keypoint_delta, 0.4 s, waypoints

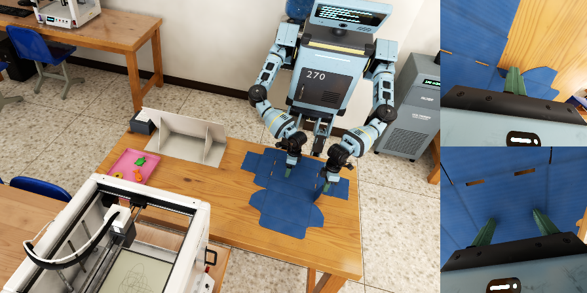R 428 1204 1110, -1 100 0, 29 0 96, 80. L 569 1151 941, -3 99 -17, -10 -17 -98, 0. Base. Camera 1219, 4 69 72, 100 -6 0

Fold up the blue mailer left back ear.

R500512501500501497501499507 L446519521486498496494499494 B500500500
